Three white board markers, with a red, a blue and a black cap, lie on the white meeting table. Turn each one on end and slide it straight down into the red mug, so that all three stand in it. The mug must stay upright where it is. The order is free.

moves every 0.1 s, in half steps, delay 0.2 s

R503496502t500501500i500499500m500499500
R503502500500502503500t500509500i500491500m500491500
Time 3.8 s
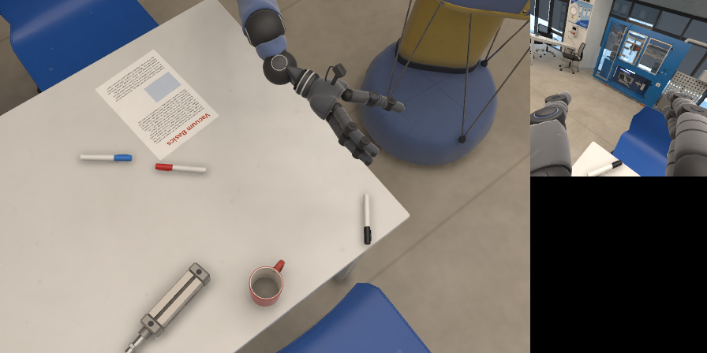C567 R575775402585507447452468418152t500408677i515590678m485590678e493792559

R504512495502502504500t500512500i500488500m500488500
R506522492504504508500t500511499i500489499m500489499
R510532487506508512500t500508499i500490499m500490499
R512542484509512517500t500506500i500489500m500489500
R514552483514514524500t500506500i500488500m500488500
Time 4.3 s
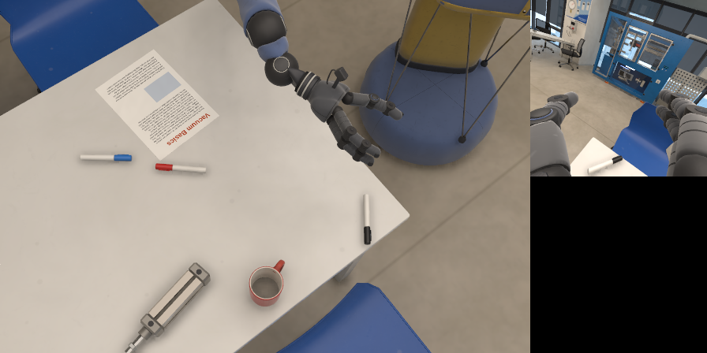C567 R576780400582513445451468419130t500422676i515575678m485575678e492790558

R515556481516516528500t500506500i500488500m500488500
R512556481519518530500t500507500i500488500m500488500
R512558481521518532500t500508500i500488500m500488500e503510457
R512558484522518530500t500509500i500488500m500488500e515544438
R512560484523518528500t500509500i500488500m500488500e524564424
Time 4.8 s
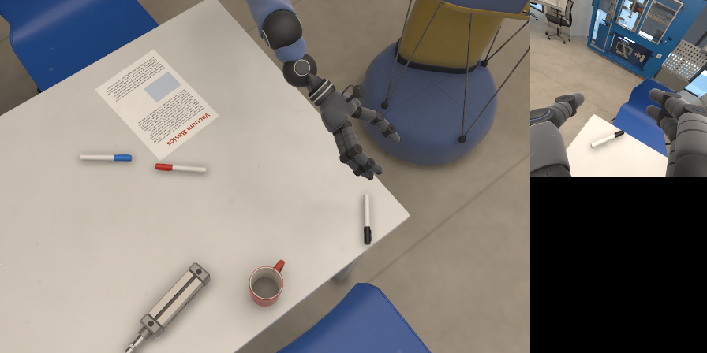C567 R578795395570536439448468421105t500431677i515559678m485559678e491785554

R514560485523518528500t500509500i500488500m500488500e523548419
R513558487523516526500t500509500i500488500m500488500
R511556489521514522500t500510500i500488500m500488500
R508550493515510517500t500510500i500488500m500488500
R507544498510506510500t500512500i500495500m500495500
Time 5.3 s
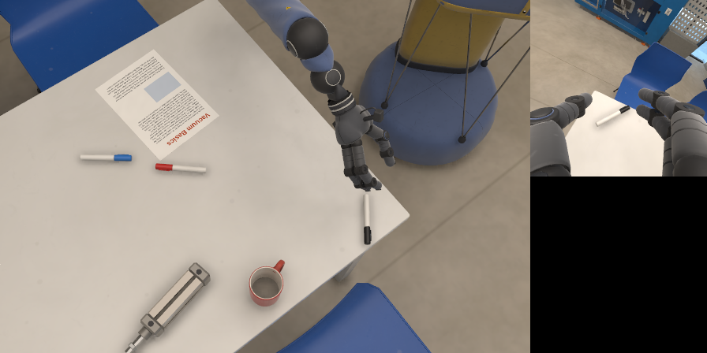C567 R580813391548564440443471423069t500447677i515539678m485539678e496797533

R503534500t500512500i500495500m500495500
R503526500503502502500t500512500i500498500m500498500
R503514500t500501500
Rt500506499i500493499m500493499
Rt500505500i500499500m500499500
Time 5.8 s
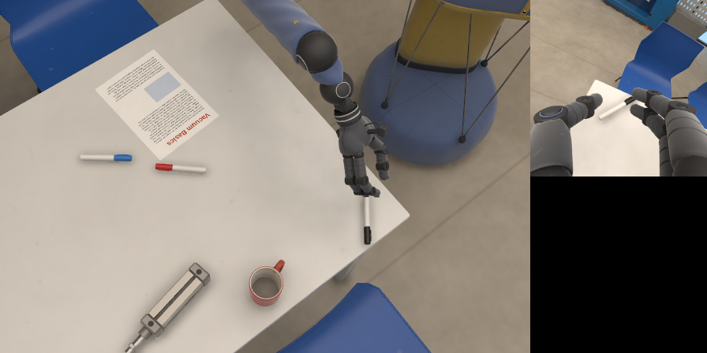C567 R580822390544569442442472423046t500463677i515531678m485531678e498800530

R503496502t500508499i500496499m500496499
Rt500514497i500492498m500492498
Rt500501500i500503500m500503500
Rt500497501i500505501m500505501
R503494502
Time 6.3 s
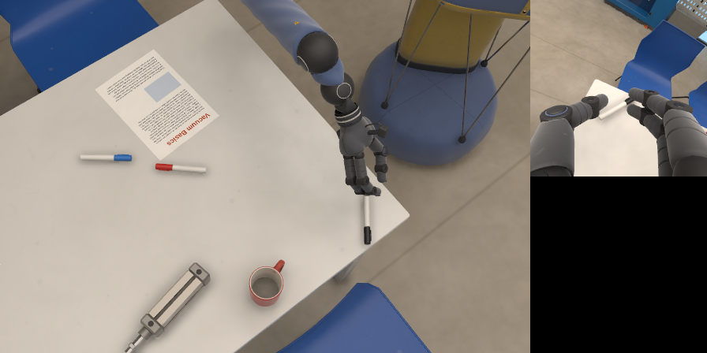C567 R580823390543569442442472424028t500474675i515524677m485524677e498800530

hold
R503494502
hold
hold
R504514501499498502500
R504532501
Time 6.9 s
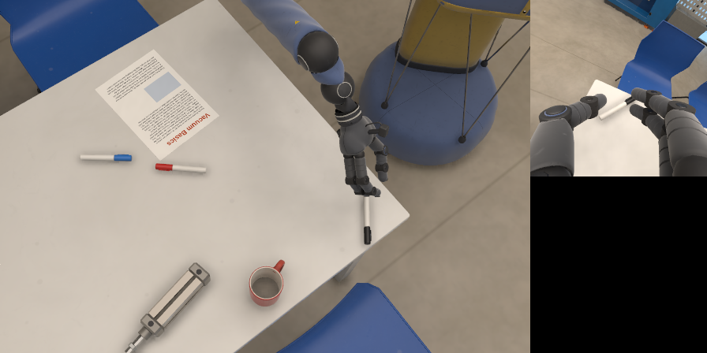C567 R580822390543569442442472424039t500468676i515530678m485530678e498800530

R506552499500498500500
R504560501500496500500
R504562501
R503554502
R503542502
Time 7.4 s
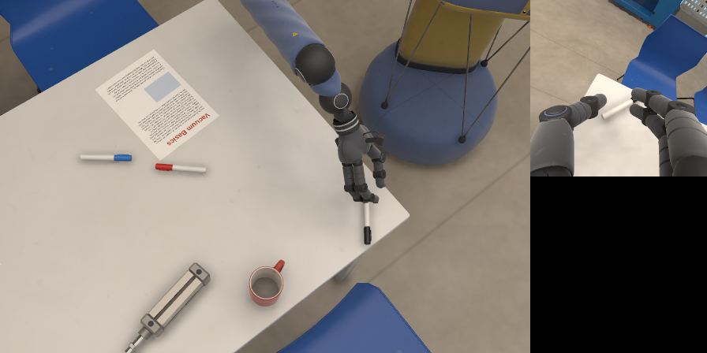C567 R581835390545569443444472422039t500468676i515530678m485530678e499805533

R502528501
R502512501
hold
R502498501
hold
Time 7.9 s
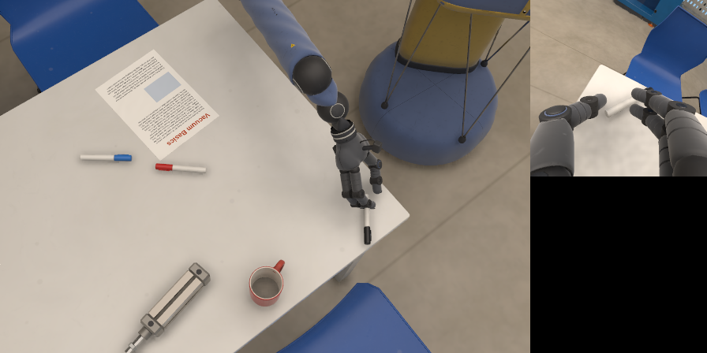C567 R581842390545569443444471422039t500468676i515530678m485530678e500807535

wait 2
R504498501
R506502499500502500500
R504506498
R504508498500502500500
R503508500
R502508501
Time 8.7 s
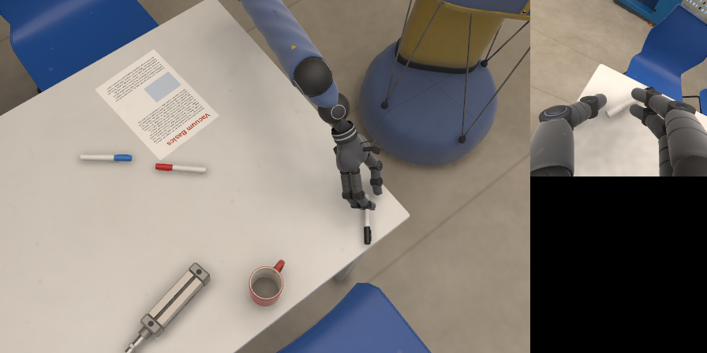C567 R582844390544569442443472423039t500468676i515530678m485530678e500809535

R502508501
R502508501
R502508501
R502508501
R503510502
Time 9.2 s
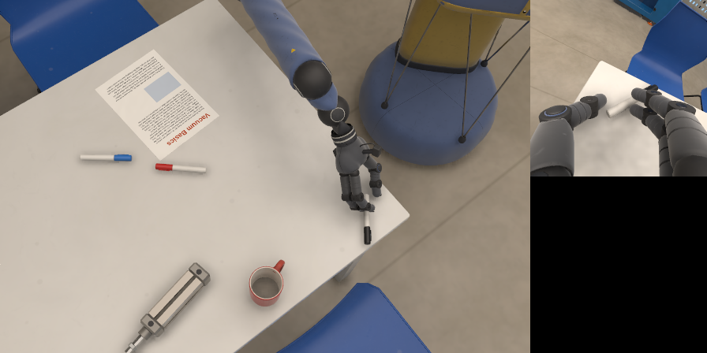C567 R582847390544569442443472423039t500468676i515530678m485530678e501810535

R502496501
Rt500498501
hold
hold
hold
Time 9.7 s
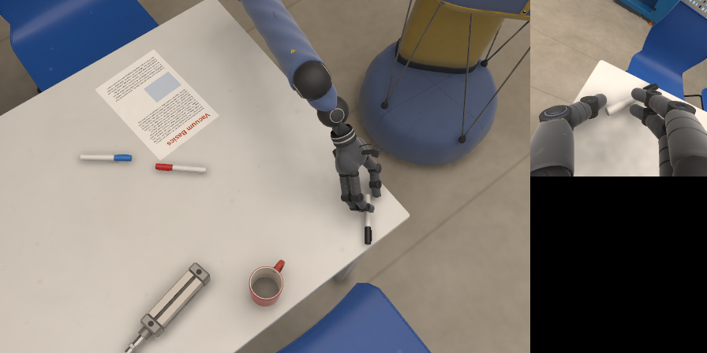C567 R582847389544569442443472423039t500469677i515530678m485530678e501810535

hold
Rt500505500i500495500m500495500
R503498502
Rt500505500
R502498501t500505500i500495500m500495500
Rt500505500m500495500
R502498501t500505500i500495500m500495500
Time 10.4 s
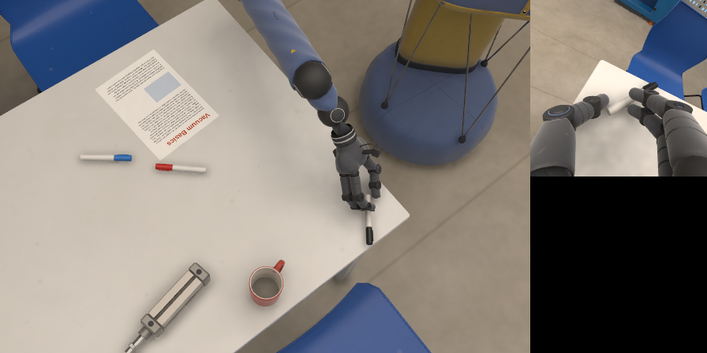C567 R582847390544569442443472423030t500474677i515526678m485526678e501810535

Rt500505500i500495500m500495500
R502500501t500505500i500495500m500495500
Rt500505500i500495500m500495500
Rt500502500i500495500m500495500
R502498501t500499500i500495500m500500499
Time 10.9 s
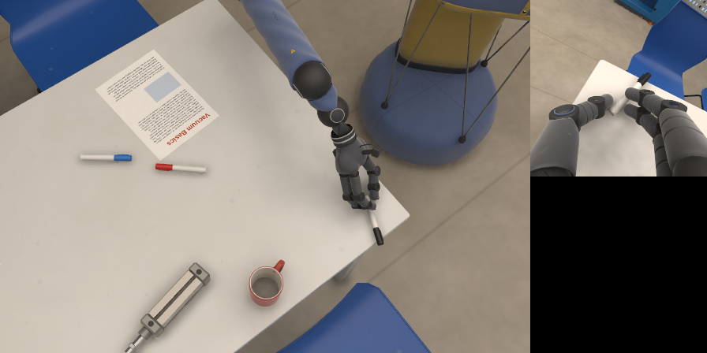C567 R582848390544569442443472423015t500481677i515518678m485519678e501810536

Ri500495500m500500499
R504500501i500495500
Ri500495500
R502498501i500495500
Rt500504499i500498499m500497499
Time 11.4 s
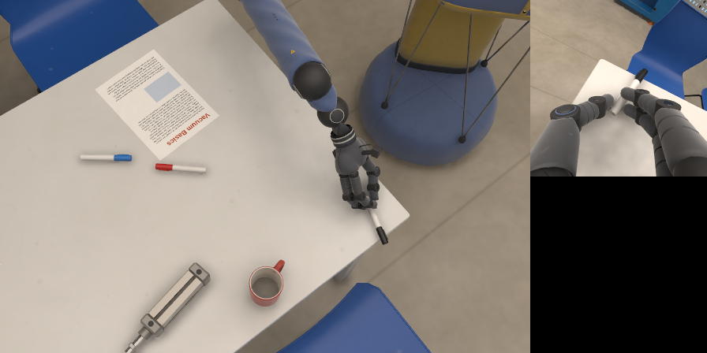C567 R582848390544569442443472423011t500481677i515511678m485519678e501810535

R502498501t500509497i500496497m500493498
Rt500513495i500493496m500490497
Rt500508497i500496498m500492497
R502490501t500502499i500501501m500493498
R500474500t500501500
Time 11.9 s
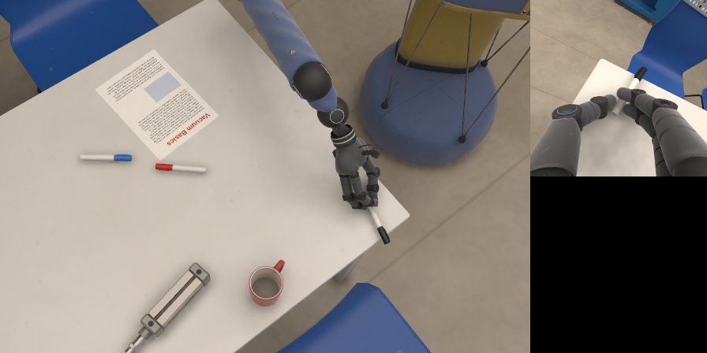C567 R582848390544569442443472423003t500486675i515504675m485519678e501810536

R497454498498498503500
R492434491493494509500
R481416482486488522500
R467404471478478538500
R455400460471470551500
